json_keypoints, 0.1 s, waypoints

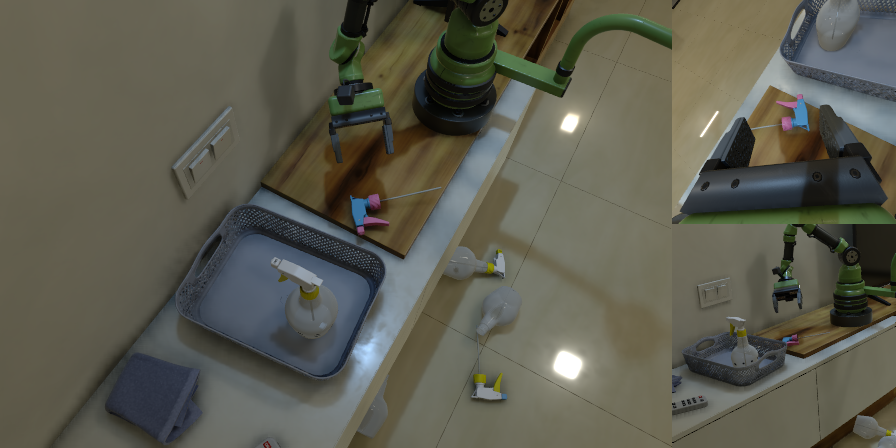R 314 -56 579, 57 55 -61, 62 -77 -11, 80. Camera 855 211 1335, -44 -26 -86, -51 86 0
{"arm": {"points": [245.4, -121.4, 651.7, 283.0, -16.8, 584.2, 345.5, -94.3, 573.2]}}

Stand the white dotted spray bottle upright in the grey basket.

{"done": true}
